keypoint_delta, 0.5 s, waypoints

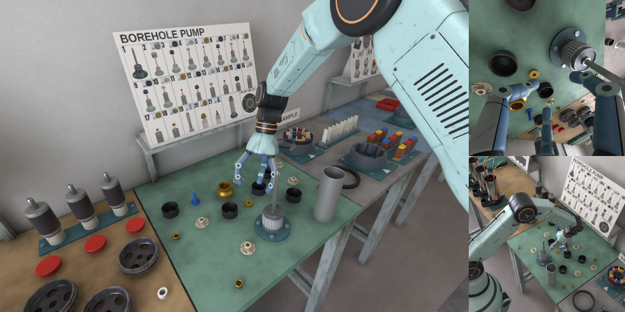R 56 438 524, -16 93 -34, -39 -37 -84, 65, tips 0 -23 147, 43 24 147, -43 25 147. Base. Camera 1336, -2 55 84, 100 3 0

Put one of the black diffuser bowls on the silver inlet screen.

R427535486497499497501502504t500500500i500500500m500500500 B500500500
